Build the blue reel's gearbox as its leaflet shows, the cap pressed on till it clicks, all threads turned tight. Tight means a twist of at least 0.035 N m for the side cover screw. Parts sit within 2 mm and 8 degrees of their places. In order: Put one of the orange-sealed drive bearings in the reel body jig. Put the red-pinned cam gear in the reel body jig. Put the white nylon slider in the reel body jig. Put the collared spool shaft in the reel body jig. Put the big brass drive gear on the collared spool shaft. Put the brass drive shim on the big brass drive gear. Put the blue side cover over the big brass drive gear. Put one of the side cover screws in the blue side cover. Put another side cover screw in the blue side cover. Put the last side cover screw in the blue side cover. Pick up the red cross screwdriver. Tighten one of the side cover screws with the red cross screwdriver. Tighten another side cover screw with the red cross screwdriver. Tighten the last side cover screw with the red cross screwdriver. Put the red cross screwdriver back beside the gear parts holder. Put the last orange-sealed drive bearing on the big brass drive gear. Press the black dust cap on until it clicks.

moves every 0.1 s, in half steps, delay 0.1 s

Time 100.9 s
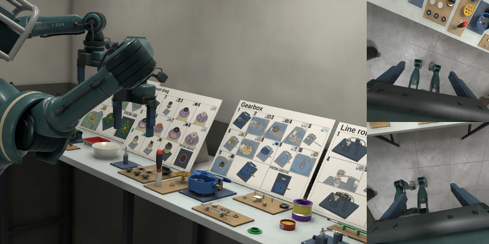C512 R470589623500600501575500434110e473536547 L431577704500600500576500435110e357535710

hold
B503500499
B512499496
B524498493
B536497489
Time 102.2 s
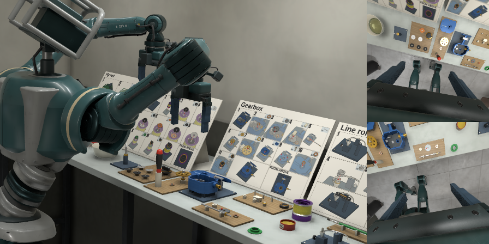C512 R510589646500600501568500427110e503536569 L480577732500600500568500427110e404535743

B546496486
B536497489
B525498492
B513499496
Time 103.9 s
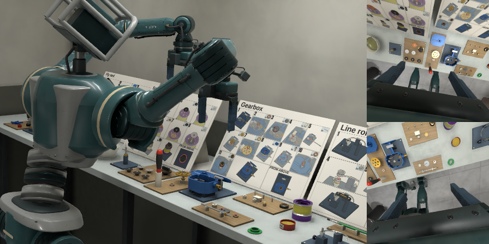C512 R527589654501600501565500424110e518536579 L501577741500600500565500424110e428535758

hold
hold
hold
hold
hold
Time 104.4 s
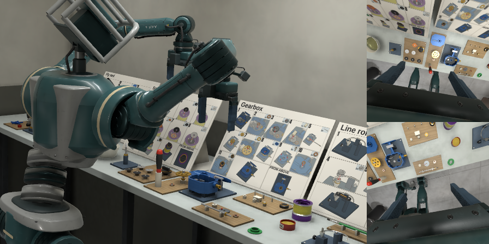C512 R527589654501600501565500424110e518536579 L501577741500600500565500424110e428535758

R503502484500506500460 L493500501
R506506465500516500460 L485500504
R509510444500524500460 L474500507
R513512428500532500460 L466500510
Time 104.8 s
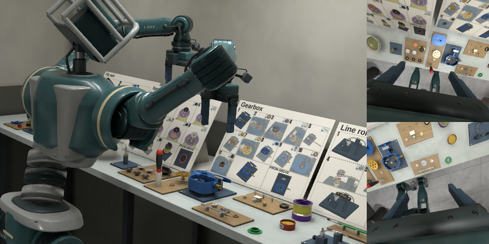C512 R528590649501600501558500419095e518539575 L498577742500600500565500424110e427535758

R517514415500538500460 L459500511
R519516411498540499460 L456498512
R513516437498528499460 L467498508
R509510469498514499465 L482500505
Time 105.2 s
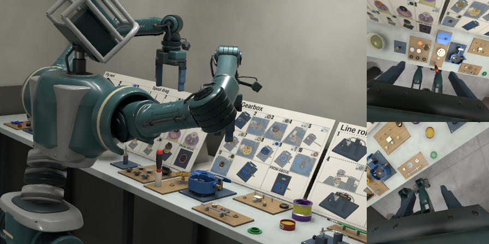C512 R531593631501600501534501406059e518561562 L490577744501600500565500424110e419535763

R505506480498510499500 L491502505
R504506482498510499500e502528496 L492500503
R503506484498508499500e498520495 L490500502
R504504487498506499500e498514495 L490500502
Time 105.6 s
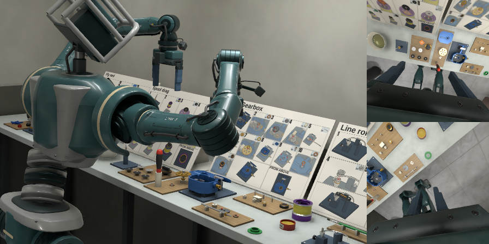C512 R532595627501600501527500404028e520573560 L488577745500600500565500424110e416535764

R504506487497506501500e492504489 L492500503
R504506482500508500500e485500486 L492500503
R504506482500508500500e479496483 L489500504
R504506482500508500500e476490482 L490500502
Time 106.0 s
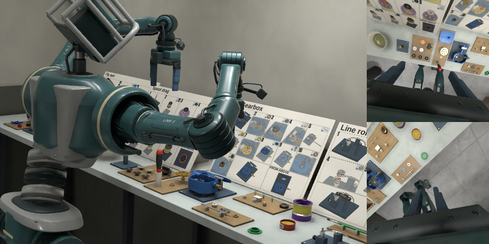C512 R533596624501600500522500402028e518574558 L486577746500600500565500424110e414535765

R504510482500508500500e467480477 L489500504
R510522474500516500500e446462469 L476500508
R518538471500526500500e440458469 L458500513
R520550490500530500500 L451498514
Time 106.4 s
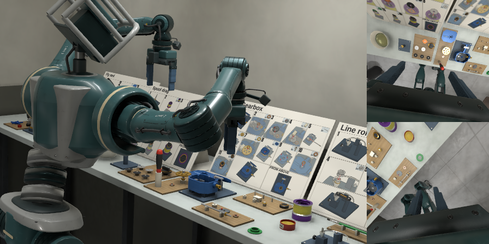C512 R535600619501600500511500401028e510570553 L481577747500600500565500424110e411536766

R520560519500532500500 L451500514e450504511
R520566545500536500500 L453500515e451506510
R517568562501542498500 L451500514e453510510
R514568571501544498500 L451500514e454512509
